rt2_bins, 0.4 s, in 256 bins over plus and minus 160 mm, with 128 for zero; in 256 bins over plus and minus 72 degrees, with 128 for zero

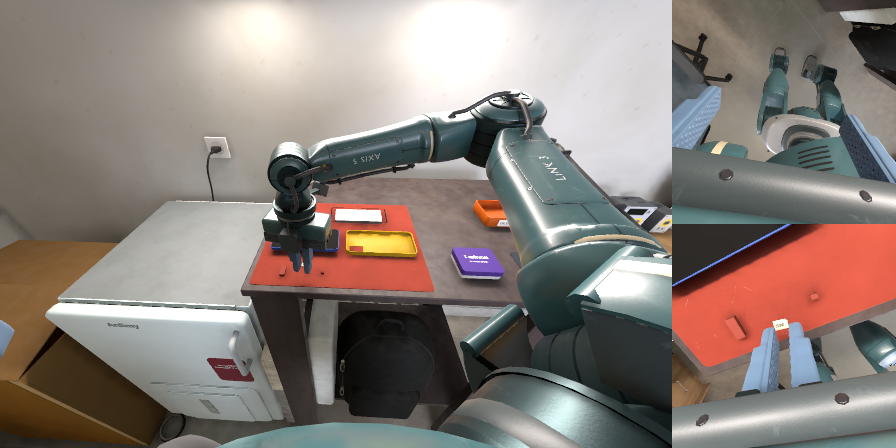R 423 -153 40, 0 0 -100, -69 -73 0, 11. L 250 144 277, 0 0 -100, 0 -100 0, 110. Base. Head -30 38. Camera 104 -43 398, 68 -40 -61, -51 -86 0

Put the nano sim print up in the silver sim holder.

0 187 86 130 128 127 73 234 128 128 128 128 128 128 0 128 128 128 128 128
